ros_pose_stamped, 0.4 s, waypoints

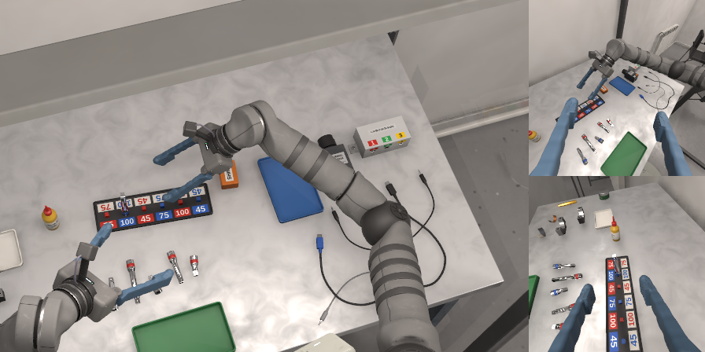R 647 14 990, 7 73 -68, 100 -8 1, 75. L 399 140 1243, 46 -70 -54, -83 -55 0, 124. Camera -167 212 2703, 39 -21 -89, -34 -94 7
right_pose: {position: {x: 0.6468, y: 0.0144, z: 0.9903}, orientation: {x: -0.670, y: -0.624, z: -0.300, w: 0.269}}
right_gripper: {position: 0.0747}
left_pose: {position: {x: 0.3994, y: 0.1395, z: 1.2431}, orientation: {x: 0.773, y: -0.415, z: 0.422, w: 0.228}}
left_gripper: {position: 0.1240}

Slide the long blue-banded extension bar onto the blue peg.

finished: true
